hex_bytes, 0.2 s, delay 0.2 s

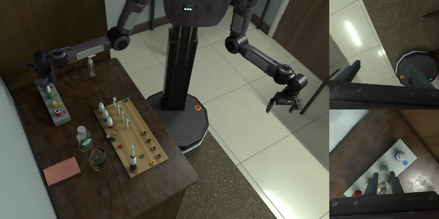R -507 1154 946, -14 99 3, 13 -1 99, 26. L 660 1149 869, 0 100 0, -100 0 -4, 110. Base. Camera 1256, 6 80 59, 100 -7 0

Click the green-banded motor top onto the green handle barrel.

800807814800800800AAA800800800800800800000800800800
